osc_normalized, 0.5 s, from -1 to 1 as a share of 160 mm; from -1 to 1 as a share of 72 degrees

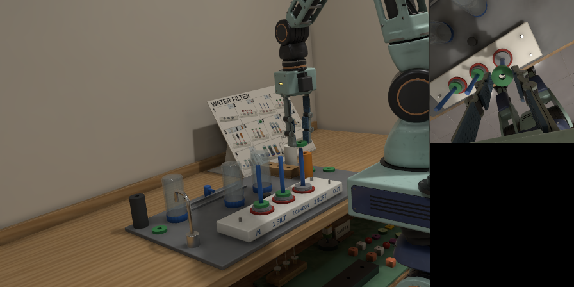R 375 -56 1058, 0 0 -100, -27 -96 0, 38. Base. Camera -394 953 1353, 72 -66 -22, -69 -72 -11

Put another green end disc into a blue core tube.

[-0.003, -0.005, -0.047, 0.000, 0.000, 0.000, 0.56, 0.000, 0.000, 0.000]
